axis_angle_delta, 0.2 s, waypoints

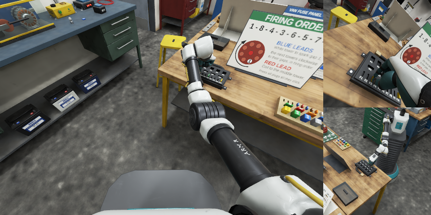R 722 -243 62, 4 -3 -100, 82 -57 5, 0, tips 15 38 125, 16 56 126, 6 44 74, -10 40 66, -21 39 60. Base. Camera 103 -3 530, 59 -1 -81, -1 -100 0

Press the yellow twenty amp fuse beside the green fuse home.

position: -0.2 0.0 -0.9; gripper: 0.0; thumb: 0.0 0.0 0.0; index: 0.0 0.0 0.0; middle: 0.0 0.0 0.0; ring: 0.0 0.0 0.0; little: 0.0 0.0 0.0
